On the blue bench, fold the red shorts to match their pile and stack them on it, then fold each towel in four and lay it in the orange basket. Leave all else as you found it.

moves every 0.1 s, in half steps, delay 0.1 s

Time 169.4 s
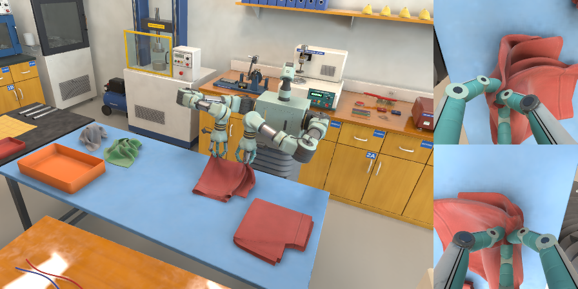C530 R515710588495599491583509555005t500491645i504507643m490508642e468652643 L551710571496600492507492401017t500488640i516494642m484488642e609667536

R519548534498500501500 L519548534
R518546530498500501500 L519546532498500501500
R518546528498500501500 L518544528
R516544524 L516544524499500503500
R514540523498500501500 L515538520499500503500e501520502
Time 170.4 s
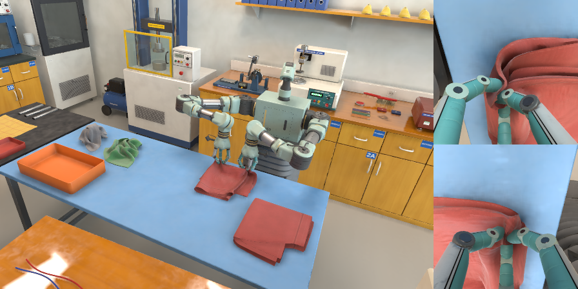C530 R519726597495599489583511555005t500491645i504507643m490507642e467661645 L556725579495599490507490401016t500489640i516495642m484488642e609676537

L503498501
hold
Lt500483485
Li471512480m526518481
Rt500528480i473479473m526483478 Lt500486487i474511483m523516484
R501496502t500527481i475480475m525484480 L504496501t500490492i480508489m517513490
R501498502499500503500t500526483i476481477m524485482 Lt500493494i484505492m513511493
R499496503t500519488i482485485m518488488 L506496500t500499497i486504495m511509496
Rt500504497i498494498m505495499 L506496498t500514503i493499500m506506500
R499496503t500493501i510501503m496501504 L508496498t500526506i498496503m502502503
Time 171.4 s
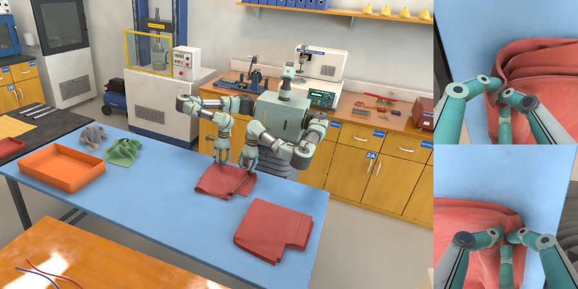C530 R519726597494599489583511555005t500490645i504507643m490507642e467661645 L556725580495599490507490401016t500490641i517496643m483489643e609676537

R497496503500500500500t500491501i513503503m494503504 Lt500524506i496494504m504501503
R497494503t500488501i516505504m491505504 L508496498t500528503i500492502m499498502
R497494503t500493500i510503502 L508494499t500530504i493500498m506503497
R497492503t500494500i507503500m490505501 L510492497t500540503i476513486m524514486
R495490504i502502500m496502500 L510490499t500508502i503499500m498499500
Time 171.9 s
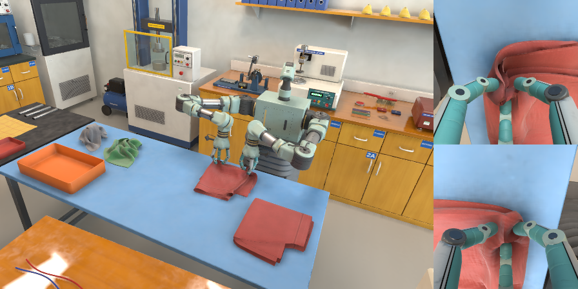C530 R518725598494599489583511555028t500478647i519510647m482511647e466661646 L557725579495599490507490401028t500527648i516490647m483490647e610675537

R495488504t500495500i504503500m495502499 L510490497t500488497i515491502m487493502
R493486504m498501499 L510486497t500483496i520484503m483487502
R495478504t500495500i505503500m496502499 L510480497t500493497i515489501m485490501
R497470503m498501500 L509470495t500499499i505497500m495497500
R496456499t500495500i505503500m496502500 L506456494t500503500i502499500m498499500
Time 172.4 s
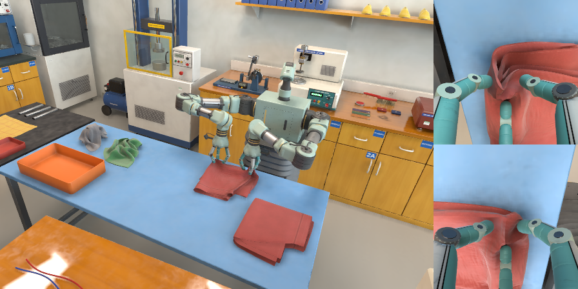C530 R517723598494599489583511555041t500472646i524514647m475515647e466660648 L558723578495599490507490401046t500530647i527484647m473484647e611674536

R496444495 L503444491t500505500i502499500m498499500
R493436492t500495500i505503500m495503500 L501438489t500505500
R492436488i503502500m497502500 L498436486i502499500
R486438482504502499500t500497500 L493440477502504499500
R478444471505506496500i501501500 L485444467503510497500t500501500i501500500
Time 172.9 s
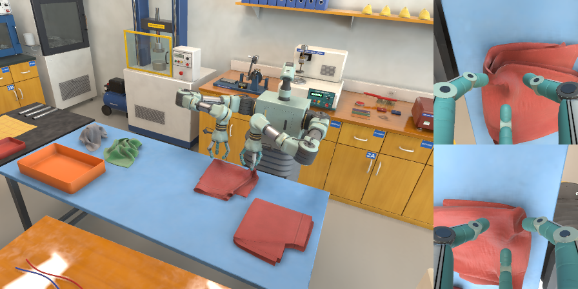C530 R515714597494599489583511555054t500465647i530517647m469518647e466655650 L558713576495599490507490401055t500536647i531482647m469482647e612667535

R465446459509508495500m499500500 L478448451507514496500
R457448445509510495500t500499500i501501500m499501500e510468484 L469450437509516495500t500501500m499499500
R447452433509510495500 L462454424509514495500
R444456426509510495500 L457458419509514495500
R444462424509510495500 L456464418507514496500
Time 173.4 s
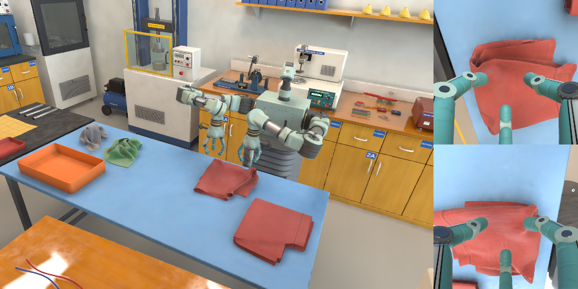C530 R509704589497600494586506551058t500463647i532518647m468519647e468649648 L554704567497600494499494400057t500537647i531482647m468482647e614658535

R449470426508510498500t500499500i501500500m499500500 L457472421507514496500t500501500i501499500m499500500
R456478430506508498500 L461482426505514496500
R465488438504508499500 L464490436504514499500
R471494442502508499500 L467494444502514499500
R476498447500508500500 L469498451500514500500
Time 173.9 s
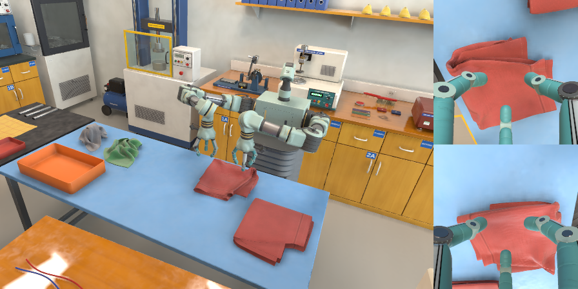C530 R499699575499600499589501546059t500462647i532518647m468519647e471645640 L545699552500600500490500401059t500538647i532481647m468481647e613652536

R478500451 L469500456500514500500
R481502454500506500500 L469504457498512501500
R481506456500506500500 L471506461498512501500
R484508459500506500500 L472508465498512501500
R487512460499506503500 L473510469500512500500
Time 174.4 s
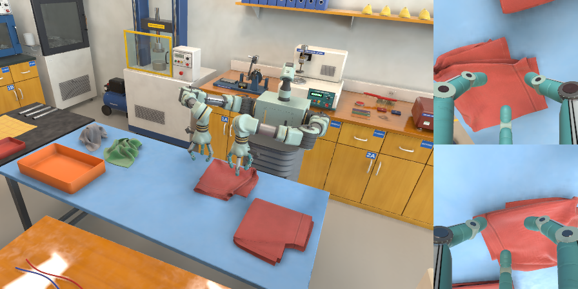C530 R494699565500600500591500542059t500462647i533518647m467519647e473645633 L539700543501600500481500402059t500538647i532481647m468481647e608650539

R490514463499506503500 L474514473501512502500
R491516467 L475516475501510502500
R493516471500504500500 L478518478499508503500
R498510480 L487512485498506501500
R499506490500502500500
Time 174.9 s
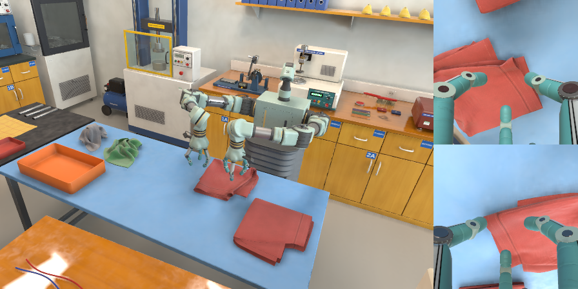C530 R491702558499600500592501538059t500462647i533518647m467519647e476646627 L533703537500600500473500404059t500538647i532481647m468481647e603651542

L499500498
hold
R504496501
hold
hold
hold
